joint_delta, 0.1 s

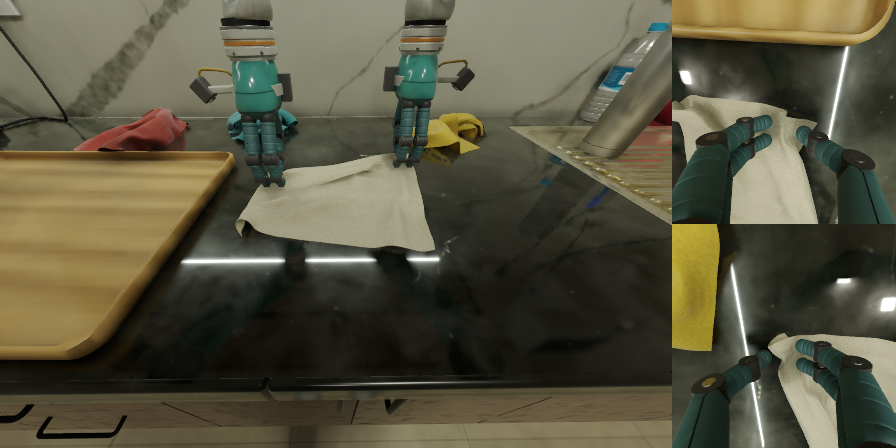R joints 85 28 -74 49 87 -85 -143, 582 -120 870, -5 -1 -100, -100 -1 5, 26, tips 0 -23 145, 12 21 146, -12 21 146. L joints 85 37 -80 73 -89 80 53, 519 98 869, -5 -1 -100, 100 0 -5, 26, tips 0 22 146, 12 -21 147, -12 -21 147. Torso joints 486. Base. Head 0 42. Camera 192 0 1050, 74 0 -67, 0 -100 0

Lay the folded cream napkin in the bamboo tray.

R502493501484500500491503t500499500i500503500m500503500 L501495501488501501493504t500502500i500497500m500497500 B500500500
